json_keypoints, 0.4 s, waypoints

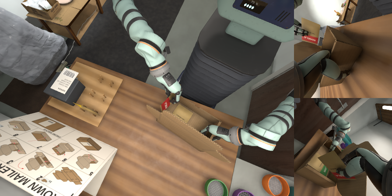R 435 -107 154, 19 16 -97, 22 96 20, 5, tips 12 29 104, 17 46 105, 4 48 105. L 455 104 15, 38 0 -92, 0 100 0, 6, tips 12 -30 103, 17 -47 103, 3 -50 104. Base. Camera 633 -72 662, -27 -20 -94, -56 83 -2
{"right": {"points": [412.1, -125.8, 270.4, 432.5, -118.9, 151.6, 438.0, -94.7, 156.7], "thumb": [12.4, 29.1, 104.2], "index": [17.5, 46.4, 104.9], "middle": [3.9, 47.7, 105.4]}, "left": {"points": [409.2, 103.9, 126.2, 454.8, 116.8, 15.1, 454.8, 90.5, 15.2], "thumb": [11.8, -29.6, 103.5], "index": [17.1, -47.4, 103.4], "middle": [3.3, -49.7, 104.2]}, "base": [0.0, 0.0, 0.000]}

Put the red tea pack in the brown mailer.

{"right": {"points": [425.0, -35.3, 212.2, 446.2, -6.8, 97.2, 447.0, 12.1, 103.7], "thumb": [13.7, 38.2, 101.5], "index": [16.8, 40.2, 103.1], "middle": [4.0, 45.2, 104.4]}, "left": {"points": [411.5, 104.8, 117.8, 456.6, 115.3, 6.6, 456.7, 95.3, 6.6], "thumb": [13.7, -38.3, 100.6], "index": [17.4, -45.5, 102.9], "middle": [3.3, -49.9, 103.6]}}
